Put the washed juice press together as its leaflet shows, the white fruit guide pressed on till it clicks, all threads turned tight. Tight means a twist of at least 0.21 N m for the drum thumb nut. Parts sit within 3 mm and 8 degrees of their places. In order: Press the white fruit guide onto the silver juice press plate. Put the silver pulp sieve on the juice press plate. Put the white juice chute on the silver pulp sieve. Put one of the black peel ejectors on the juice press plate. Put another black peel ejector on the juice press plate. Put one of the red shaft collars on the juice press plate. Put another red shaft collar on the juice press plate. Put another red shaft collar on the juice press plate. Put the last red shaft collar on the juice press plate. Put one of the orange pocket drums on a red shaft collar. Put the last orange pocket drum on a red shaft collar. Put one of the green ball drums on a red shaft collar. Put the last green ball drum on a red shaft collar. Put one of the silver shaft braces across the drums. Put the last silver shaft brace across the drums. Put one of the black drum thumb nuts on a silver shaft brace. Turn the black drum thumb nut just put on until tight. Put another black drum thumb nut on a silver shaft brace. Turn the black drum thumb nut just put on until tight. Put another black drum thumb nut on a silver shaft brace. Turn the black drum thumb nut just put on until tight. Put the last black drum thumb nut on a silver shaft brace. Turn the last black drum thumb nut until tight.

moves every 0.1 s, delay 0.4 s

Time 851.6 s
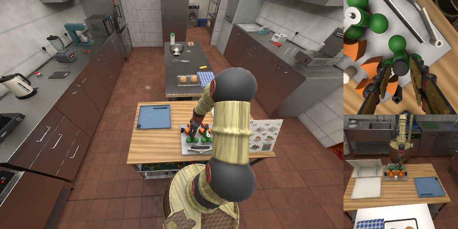C551 R547710364500600499444499417037e544551309

R499499498500443500500
R500498499500443500500
R500498499500454500500
R500498499501476500500
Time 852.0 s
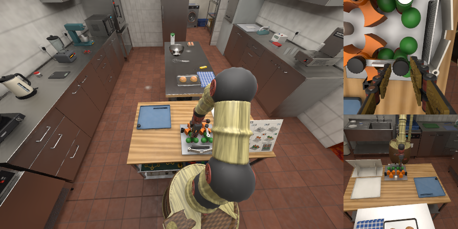C551 R547710364500600499521499402037e544551309

hold
R500499498500500500500
hold
R500499499500500500500
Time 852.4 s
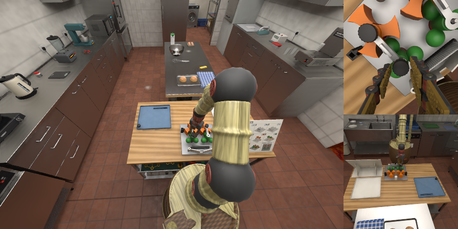C551 R547710364500600499582500443037e544551309

R500498499500500500463
hold
hold
hold
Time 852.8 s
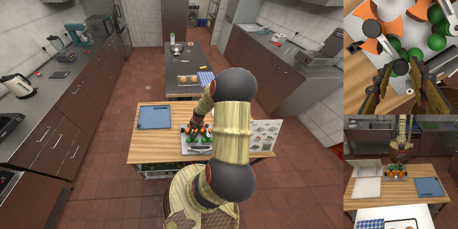C551 R547710364500600499585500448037e544551309

hold
hold
hold
hold
